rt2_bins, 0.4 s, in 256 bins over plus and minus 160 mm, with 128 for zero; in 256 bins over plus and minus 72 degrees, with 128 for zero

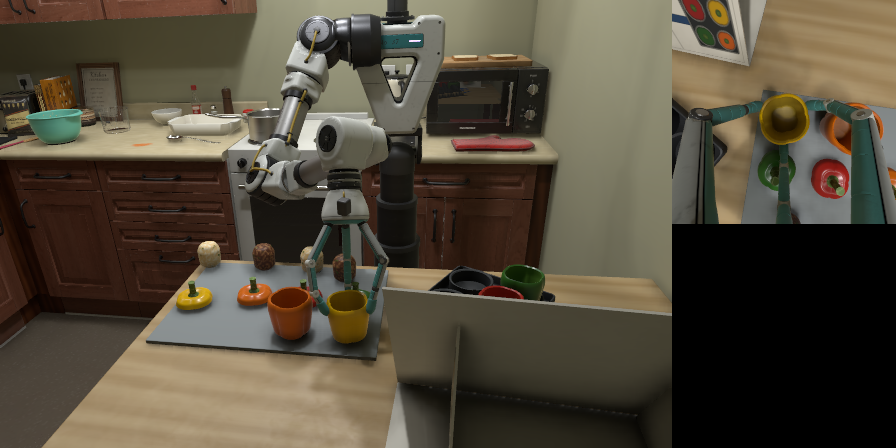R 635 -126 68, 42 2 -91, -42 -88 -21, 72, tips 0 -42 199, 37 21 199, -38 22 199. Base. Camera 1356 -89 544, -91 -7 -40, -5 100 -4

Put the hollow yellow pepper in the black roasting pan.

0 123 141 151 128 128 134 171 128 128 128 128 128 128 128 128 128 128 128 128
